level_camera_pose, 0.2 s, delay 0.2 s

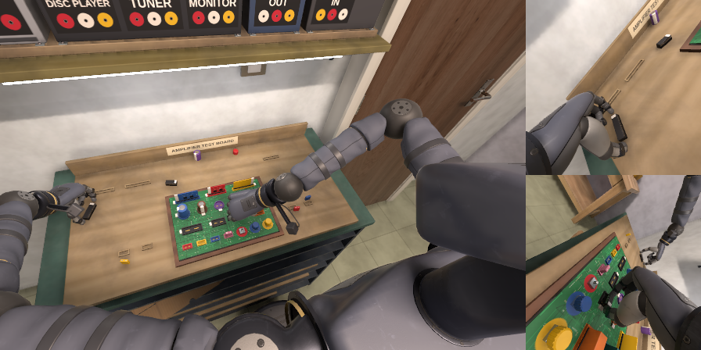R -5 687 381, -18 90 39, -90 0 -43, 9, tips 16 29 124, 15 61 125, 7 45 62, -10 43 56, -22 42 51. L -449 703 380, 0 100 3, -4 3 -100, 41, tips 15 -8 124, 15 -85 125, 6 -43 74, -10 -41 66, -21 -40 59. Camera 739, 8 78 62, 99 -11 0
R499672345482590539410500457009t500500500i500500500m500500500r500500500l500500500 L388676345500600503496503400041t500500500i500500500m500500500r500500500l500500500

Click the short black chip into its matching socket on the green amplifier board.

R499673345482590539410500457000t501513496i502487496 L388676345500600503496503400040l499500500
